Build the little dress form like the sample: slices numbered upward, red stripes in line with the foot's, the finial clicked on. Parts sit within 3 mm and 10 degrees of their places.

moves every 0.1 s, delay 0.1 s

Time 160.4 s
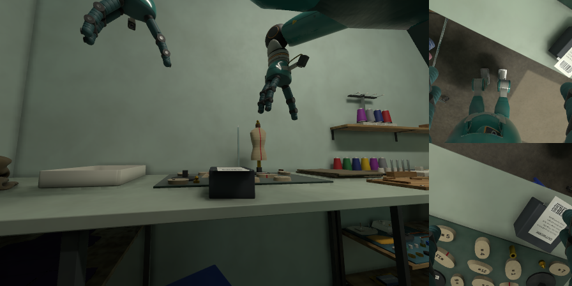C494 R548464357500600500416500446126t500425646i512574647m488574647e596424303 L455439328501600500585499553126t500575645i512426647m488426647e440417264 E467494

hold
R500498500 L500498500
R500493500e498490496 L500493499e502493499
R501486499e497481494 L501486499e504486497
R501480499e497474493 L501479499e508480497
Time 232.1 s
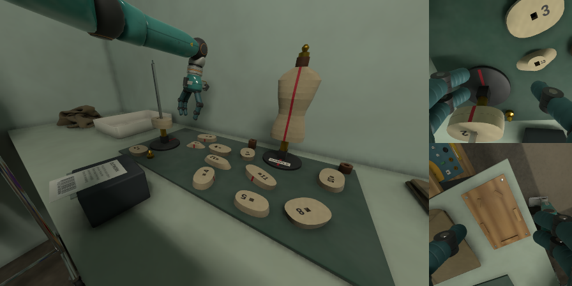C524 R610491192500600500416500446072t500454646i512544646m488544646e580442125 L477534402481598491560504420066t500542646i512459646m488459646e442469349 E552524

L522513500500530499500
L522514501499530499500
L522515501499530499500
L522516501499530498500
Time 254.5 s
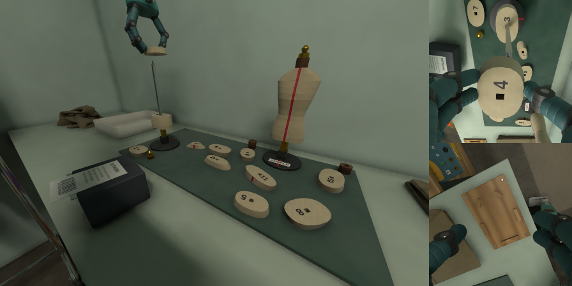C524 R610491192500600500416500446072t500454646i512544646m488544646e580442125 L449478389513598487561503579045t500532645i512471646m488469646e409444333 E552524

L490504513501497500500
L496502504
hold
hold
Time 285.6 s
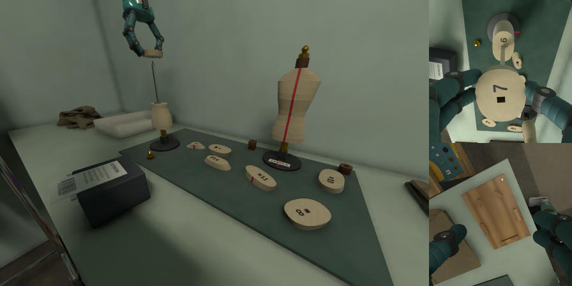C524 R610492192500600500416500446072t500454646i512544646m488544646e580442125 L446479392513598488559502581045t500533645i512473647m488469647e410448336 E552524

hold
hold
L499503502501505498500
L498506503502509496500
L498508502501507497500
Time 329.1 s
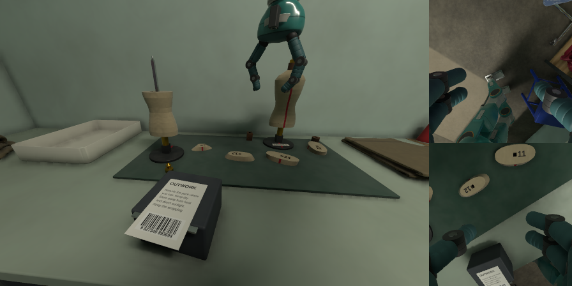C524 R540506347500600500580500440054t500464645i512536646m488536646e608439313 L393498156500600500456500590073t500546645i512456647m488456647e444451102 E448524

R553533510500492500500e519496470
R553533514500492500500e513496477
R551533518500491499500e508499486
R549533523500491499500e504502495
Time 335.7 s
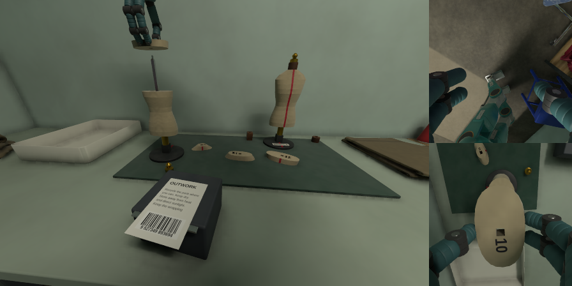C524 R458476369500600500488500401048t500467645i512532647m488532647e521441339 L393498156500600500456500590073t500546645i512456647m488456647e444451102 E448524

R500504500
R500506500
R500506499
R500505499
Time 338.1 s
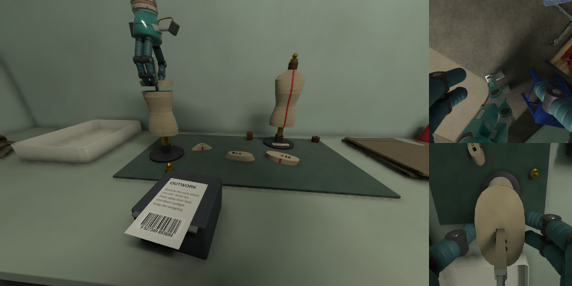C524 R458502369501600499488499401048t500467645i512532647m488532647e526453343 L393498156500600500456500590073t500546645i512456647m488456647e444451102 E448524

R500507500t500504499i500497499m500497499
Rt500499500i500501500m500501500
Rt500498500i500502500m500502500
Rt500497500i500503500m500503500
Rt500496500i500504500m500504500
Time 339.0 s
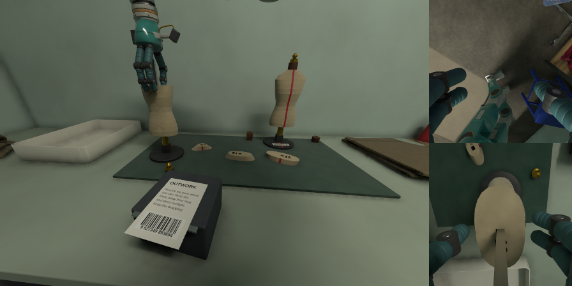C524 R458504369501600499488499401070t500456645i512543647m488543647e526454344 L393498156500600500456500590073t500546645i512456647m488456647e444451102 E448524

Ri500501500
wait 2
R509486499
R521475498t500504500i500496500m500496500
R538480496500502500500t500505500i500495500m500495500
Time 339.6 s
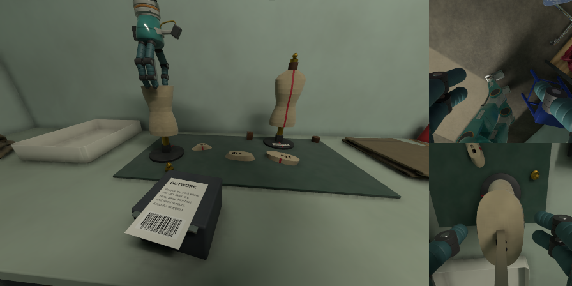C524 R462498369501600499488500401070t500456645i512543646m488543647e531451344 L393498156500600500456500590073t500546645i512456647m488456647e444451102 E448524

R551497494500504500500t500505500i500495500m500495500
R555514495499506500500t500502500i500498500m500498500
R553526495499507500500t500507500i500494500m500495500
R552532494499508500500t500503500i500498500m500498500
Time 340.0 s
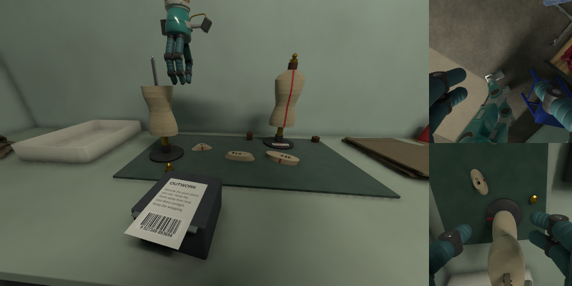C524 R484502366501600500480500402060t500461645i512539647m488538647e554451346 L393498156500600500456500590073t500546645i512456647m488456647e444451102 E448524

R552531494500508500500t500509499i500493499m500493499
R552531494500508500500t500498500i500501500m500501500
R552531495499508500500
R552532495499509500500
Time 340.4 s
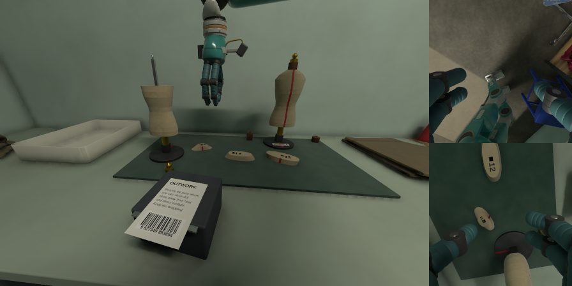C524 R507516363500600500468500405055t500464645i512536646m488536646e577451341 L393498156500600500456500590073t500546645i512456647m488456647e444451102 E448524

R552531495500509500500
R552531494500508500500
R552531494500508500500
R552531495500508500500
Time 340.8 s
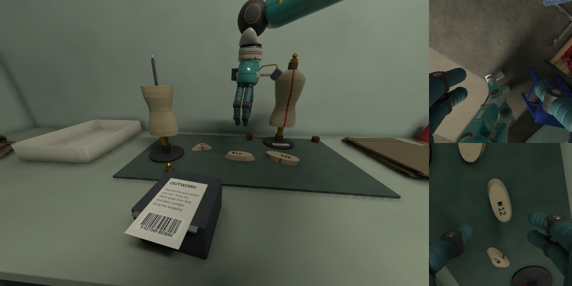C524 R529529361500600500456500410058t500462645i512537646m488537647e592446331 L393498156500600500456500590073t500546645i512456647m488456647e444451102 E448524

R552531495500508500500
R551531495500508500500
R549529494500507500500e516491483
R540523495500506500500e512496488
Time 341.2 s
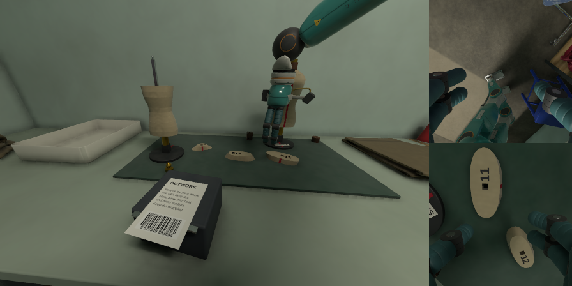C524 R551543358500600500446500416058t500462645i512537646m488537647e600441323 L393498156500600500456500590073t500546645i512456647m488456647e444451102 E448524

R528516497500505500500
R515509499
R505503500
hold
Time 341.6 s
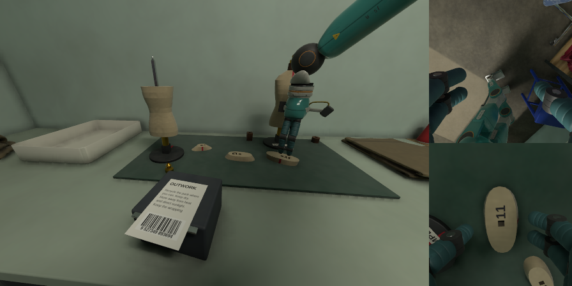C524 R559547357500600500442500418058t500462645i512537646m488537647e602441321 L393498156500600500456500590073t500546645i512456647m488456647e444451102 E448524

hold
R497508501
R495516502
R496518503
R497516502
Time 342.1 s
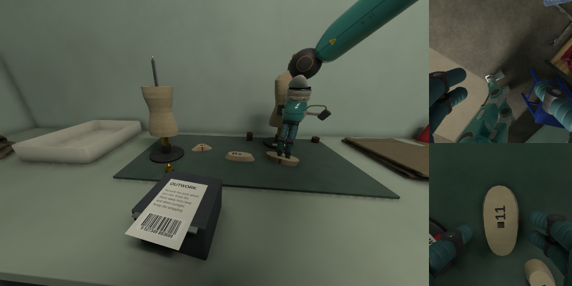C524 R557552358500600500442500418058t500462645i512537646m488537647e600443325 L393498156500600500456500590073t500546645i512456647m488456647e444451102 E448524

R497513501
R498510501t500504500i500496500m500496500
R499506500t500505500i500495500m500495500
hold
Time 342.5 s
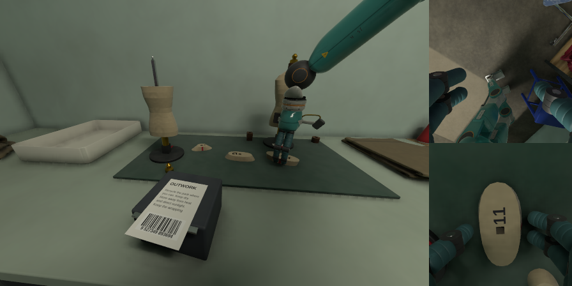C524 R556557358500600500442500418056t500463645i512536647m488536647e598446327 L393498156500600500456500590073t500546645i512456647m488456647e444451102 E448524

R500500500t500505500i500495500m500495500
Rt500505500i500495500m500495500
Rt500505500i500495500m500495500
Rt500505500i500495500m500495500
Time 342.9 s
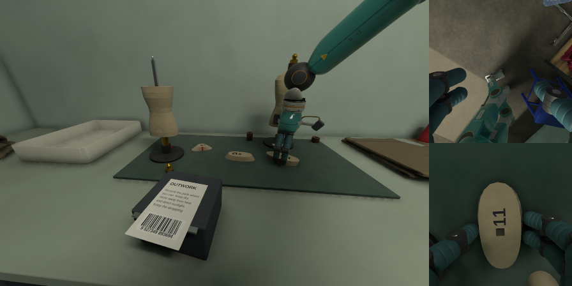C524 R556557358500600500442500418044t500469646i512530647m488530647e598446327 L393498156500600500456500590073t500546645i512456647m488456647e444451102 E448524

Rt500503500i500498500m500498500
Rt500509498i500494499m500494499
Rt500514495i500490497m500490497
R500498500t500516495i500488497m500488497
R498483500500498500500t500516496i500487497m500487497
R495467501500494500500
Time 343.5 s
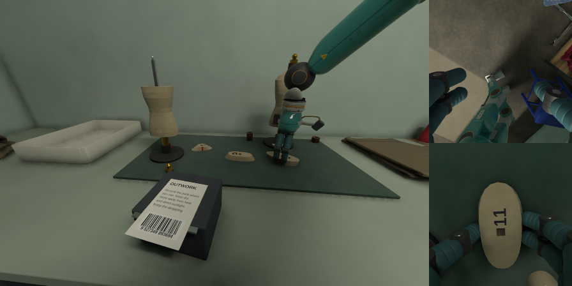C524 R556556358500600500442500418041t500471645i512529647m488529647e599444326 L393498156500600500456500590073t500546645i512456647m488456647e444451102 E448524

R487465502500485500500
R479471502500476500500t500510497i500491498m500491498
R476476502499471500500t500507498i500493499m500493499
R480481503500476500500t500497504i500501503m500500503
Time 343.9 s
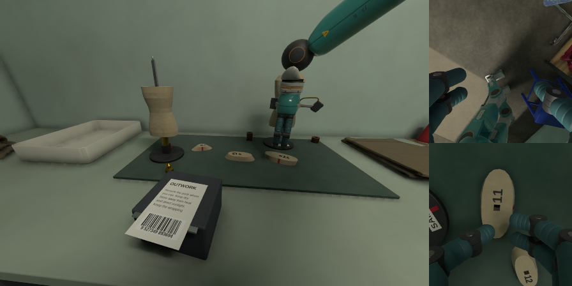C524 R551544359500600500461500408013t500486641i512517644m488517644e600442324 L393498156500600500456500590073t500546645i512456647m488456647e444451102 E448524

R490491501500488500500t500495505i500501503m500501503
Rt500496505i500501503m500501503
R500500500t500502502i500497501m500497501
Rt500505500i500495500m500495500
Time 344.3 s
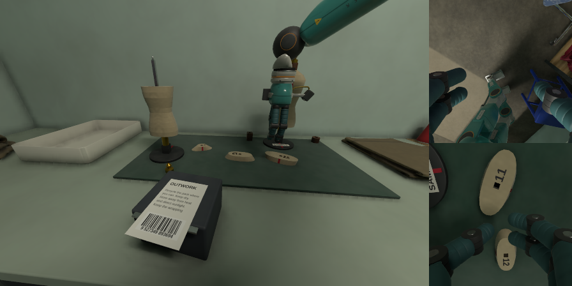C524 R546539360500600500482500402014t500485646i512516647m488515647e599442324 L393498156500600500456500590073t500546645i512456647m488456647e444451102 E448524

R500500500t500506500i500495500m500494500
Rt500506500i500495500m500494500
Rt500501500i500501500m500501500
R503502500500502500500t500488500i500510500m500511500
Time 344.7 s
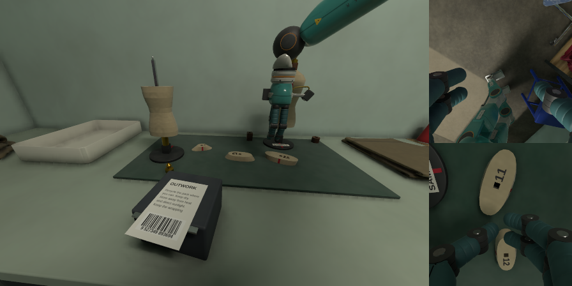C524 R546538360500600500482500402002t500491646i512510647m488509647e599442324 L393498156500600500456500590073t500546645i512456647m488456647e444451102 E448524

R506505499500505500500t500478500i500519500m500520500
R508506498500508500500t500472500i500525500m500526500
R509506498500508500500
R510507499500509500500t500489499
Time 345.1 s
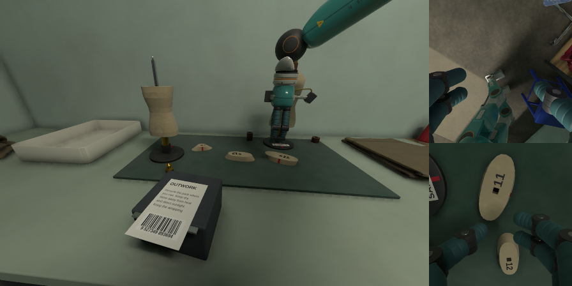C524 R548540359500600500474500404044t500469646i512529647m488530647e600442323 L393498156500600500456500590073t500546645i512456647m488456647e444451102 E448524

R512509499500511500500
R513509498500512500500
R513509498500512500500
R510508498500510500500
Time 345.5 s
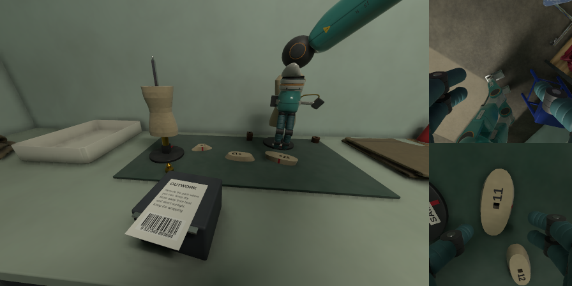C524 R554544358500600500459500409058t500462645i512537647m488538647e601441322 L393498156500600500456500590073t500546645i512456647m488456647e444451102 E448524

R508506499500508500500
R506504499500506500500
R506504499500505500500
R504503499500504500500
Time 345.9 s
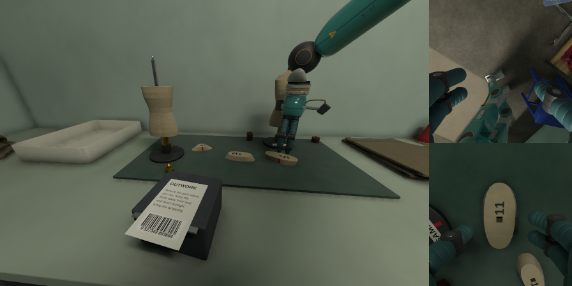C524 R557547358500600500448500414059t500462645i512537647m488538647e601441322 L393498156500600500456500590073t500546645i512456647m488456647e444451102 E448524

hold
hold
R497508502
R495516503500501500500
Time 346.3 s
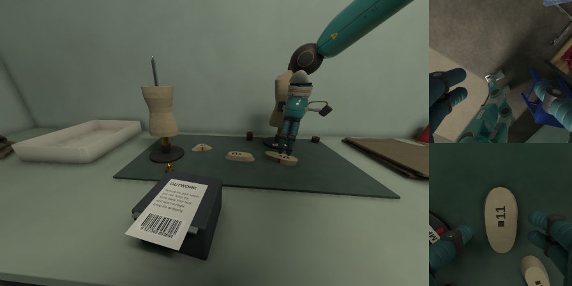C524 R557547358500600500446500416059t500462645i512537647m488538647e601441323 L393498156500600500456500590073t500546645i512456647m488456647e444451102 E448524

R495519503
R497517502
R498514501501500500500
R499511500t500504500i500496500m500496500
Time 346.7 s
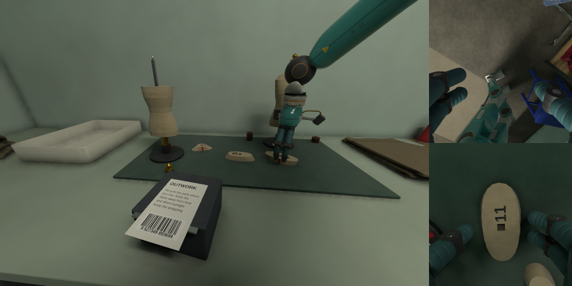C524 R556555359500600500445500416059t500462645i512537647m488538647e598445327 L393498156500600500456500590073t500546645i512456647m488456647e444451102 E448524

R499506500t500505500i500495500m500495500
Ri500495500m500495500
Rt500505500i500495500m500495500
Rt500505500i500495500m500495500
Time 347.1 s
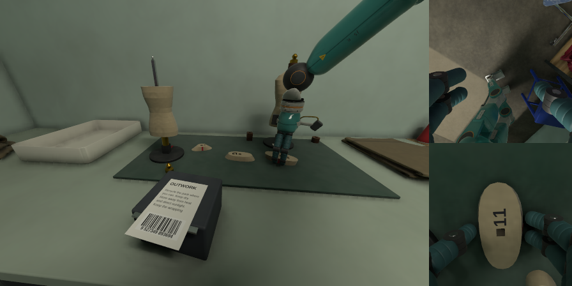C524 R555557359500600500445500416050t500466645i512533647m488533647e597446328 L393498156500600500456500590073t500546645i512456647m488456647e444451102 E448524

Rt500505500i500495500m500495500
Rt500505500i500495500m500494500
Rt500502499i500498499m500498499
Rt500508498i500494498m500494498
Rt500514496i500490497m500490497
R500497500t500516495i500488497m500488497
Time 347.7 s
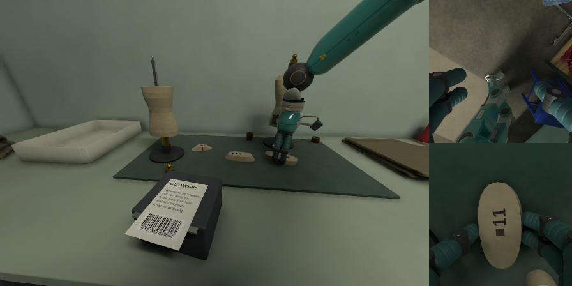C524 R555557359500600501445500416042t500470645i512529646m488529646e597446328 L393498156500600500456500590073t500546645i512456647m488456647e444451102 E448524

R499483501500498500500t500516496
R495468501500494500500
R487465501500485500500
R480470502500476500500i500488497
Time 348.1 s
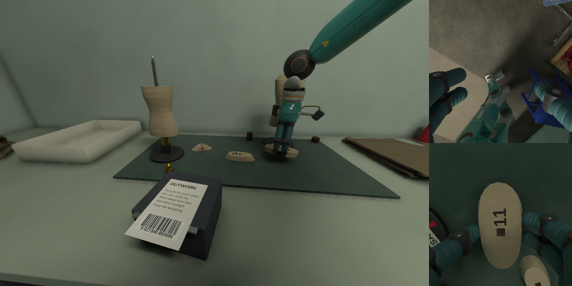C524 R554548359500600501451501413041t500471645i512529646m488529646e599443325 L393498156500600500456500590073t500546645i512456647m488456647e444451102 E448524

R476475503500472500500
R475476503500471500500
R475477502500471500500
R475477502500471500500
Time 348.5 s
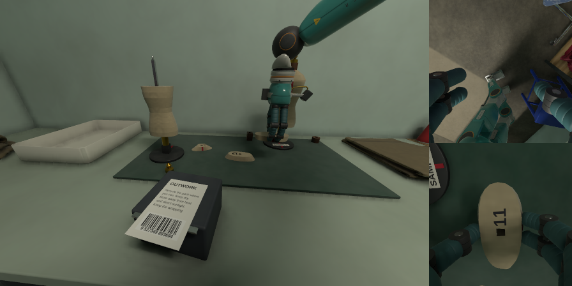C524 R543536360500600501495501400041t500471645i512529646m488529646e598442325 L393498156500600500456500590073t500546645i512456647m488456647e444451102 E448524

R476477503500471500500
R476477503500471500500
R476477502500471500500
R475477502500471500500
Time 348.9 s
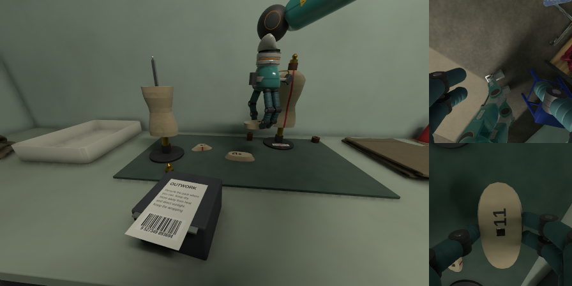C524 R532526361500600500538500407041t500471645i512529646m488529646e595444329 L393498156500600500456500590073t500546645i512456647m488456647e444451102 E448524

R475477503500471500500
R476477503500471500500
R476477502500471500500
R476478502500471500500
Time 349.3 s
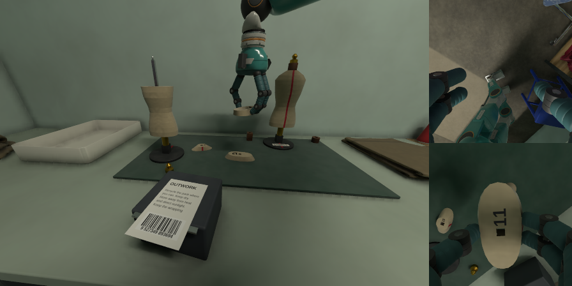C524 R522516362500600500573500432041t500471645i512529646m488529646e589447333 L393498156500600500456500590073t500546645i512456647m488456647e444451102 E448524

R475478502500471500500
R475477503500471500500e479502511
R476477503501471500500e479500510
R476477502501471500500e479500509
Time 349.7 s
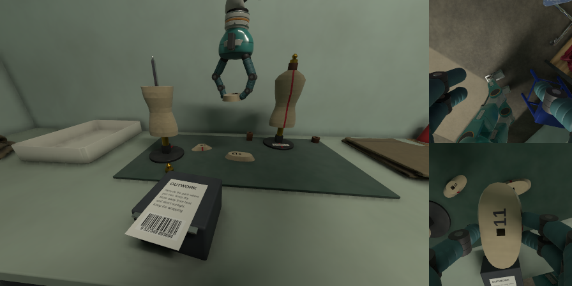C524 R511506364499600500595501469041t500471645i512529646m488529646e581448338 L393498156500600500456500590073t500546645i512456647m488456647e444451102 E448524

R476478502500471500500
R476477502500472500500
R475477502500471500500
R475477502500471500500
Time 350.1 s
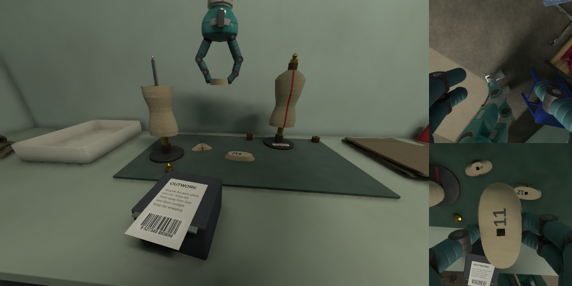C524 R501496365500600500599500512041t500471645i512529646m488529646e571448342 L393498156500600500456500590073t500546645i512456647m488456647e444451102 E448524

R475477503500471500500
R476477503501471500500
R476477502501471500500
R476477502500471500500
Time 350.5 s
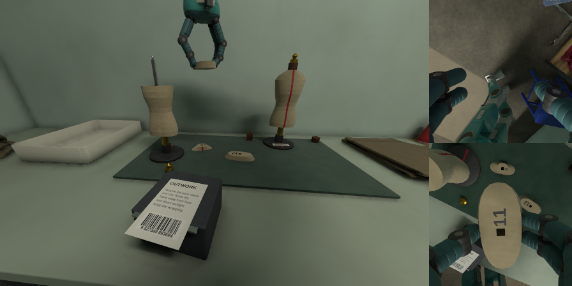C524 R490486366500600500585500552041t500471645i512529646m488529646e559448345 L393498156500600500456500590073t500546645i512456647m488456647e444451102 E448524

R475477502500471500500
R475479502500471500500e470489498
R472481502500471499500e467485495
R468485503501471500500e465483493
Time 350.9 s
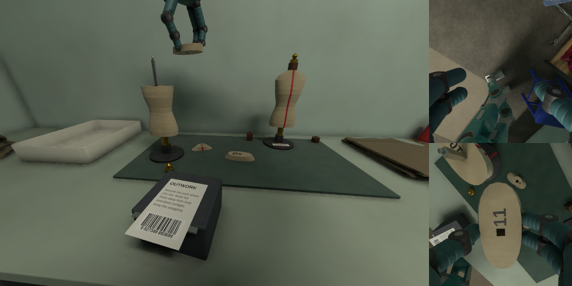C524 R479477367500600499555501583041t500471645i512529646m488529646e545444344 L393498156500600500456500590073t500546645i512456647m488456647e444451102 E448524

R461494504501471500500e459490492
R456499504501472500500e453496490
R460504503500477500500
R470505502500484500500
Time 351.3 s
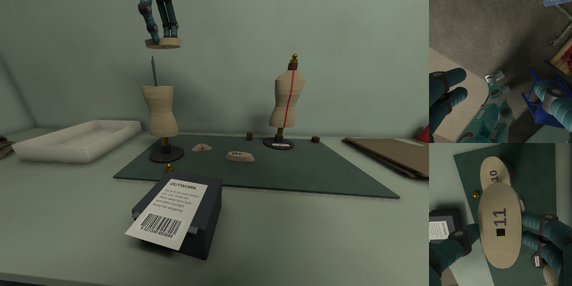C524 R462476369500600499519501598041t500471645i512529646m488529646e526442340 L393498156500600500456500590073t500546645i512456647m488456647e444451102 E448524

R485503502501492500500
hold
hold
hold
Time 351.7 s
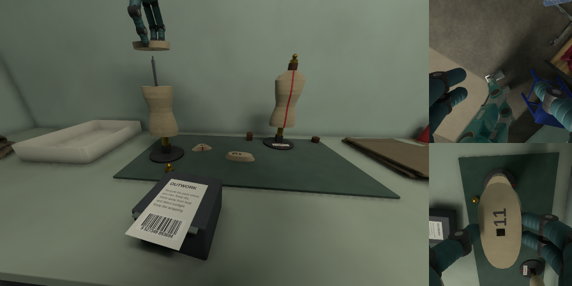C524 R458477369500600500512500599041t500471645i512529646m488529646e522442339 L393498156500600500456500590073t500546645i512456647m488456647e444451102 E448524

R499501500
R499503499
R499505499
R500505500
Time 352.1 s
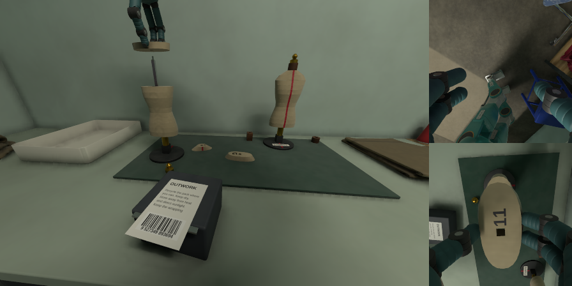C524 R458478369500600500512500599041t500471645i512529646m488529646e522443339 L393498156500600500456500590073t500546645i512456647m488456647e444451102 E448524

R499505500
R499506499501500500500
R499506499
R500506500
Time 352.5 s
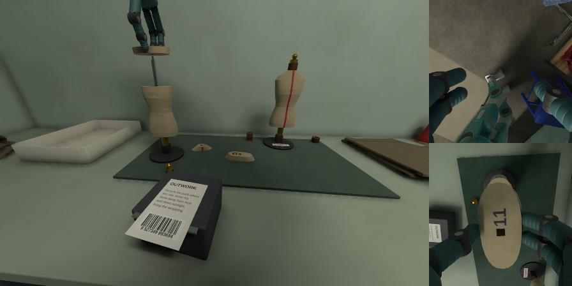C524 R458481369500600501512499599041t500471645i512529646m488529646e523444340 L393498156500600500456500590073t500546645i512456647m488456647e444451102 E448524

R501505500
R500505500
R500506500
R500506500
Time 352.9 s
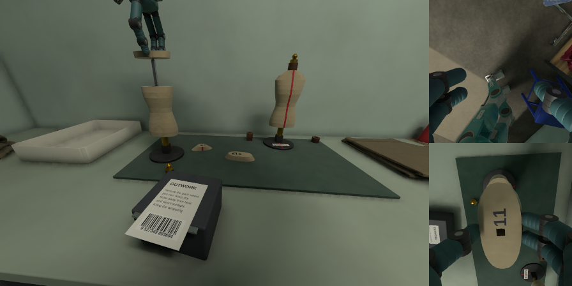C524 R458483369500600501512499599041t500471645i512529646m488529646e523445340 L393498156500600500456500590073t500546645i512456647m488456647e444451102 E448524

R500506501
R500505500
R500503500
hold
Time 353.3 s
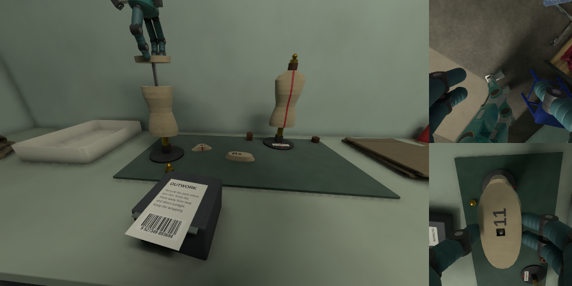C524 R458485369500600501512499599041t500471645i512529646m488529646e524446341 L393498156500600500456500590073t500546645i512456647m488456647e444451102 E448524

R500500500
hold
R500502500
R500511500
R501521500
R501529500
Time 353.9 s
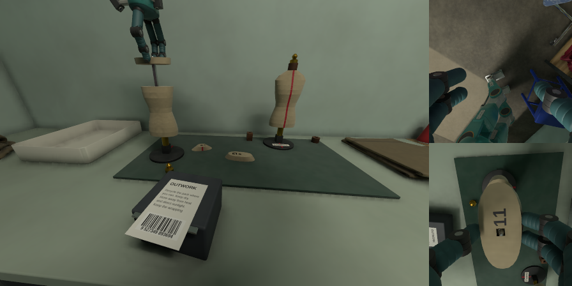C524 R458488369500600501512499599041t500471645i512529646m488529646e525448342 L393498156500600500456500590073t500546645i512456647m488456647e444451102 E448524

R501529500
R500524500
R500516500t500511497i500492498m500492498
R500508500t500503500i500498500m500498500
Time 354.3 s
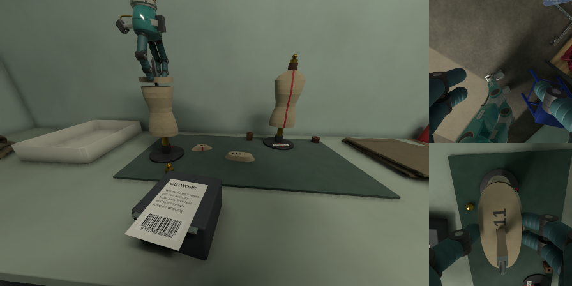C524 R458499369500600501512499599041t500471645i512529646m488529646e527452343 L393498156500600500456500590073t500546645i512456647m488456647e444451102 E448524

Rt500499500i500501500m500501500
Rt500498500i500502500m500502500
Rt500497500i500503500m500503500
Rt500495500i500504500m500504500
